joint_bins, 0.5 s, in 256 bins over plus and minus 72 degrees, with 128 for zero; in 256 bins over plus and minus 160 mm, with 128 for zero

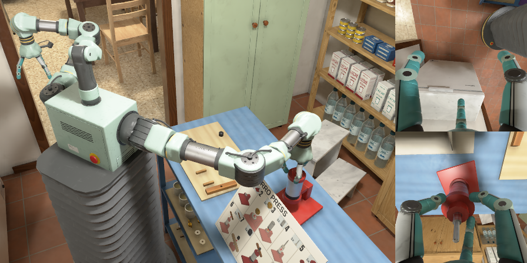R joints 38 90 -32 78 -130 118 105, 337 -667 218, 0 1 -100, 92 40 1, 56, tips 0 -40 146, 31 7 144, -15 33 142. L joints 105 15 69 110 26 125 97, 223 563 347, 0 0 -100, 0 -100 0, 142, tips 0 82 147, 71 -41 147, -71 -41 147. Torso joints 447. Base. Camera -705 -867 1246, 66 40 -64, 51 -86 -1

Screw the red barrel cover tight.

128 127 128 127 127 129 127 72 128 126 129 129 130 129 124 130 130 128 128 128 128 128 128 128 255 128 128 128 128 128 128 128 128 128 128 128 128 128
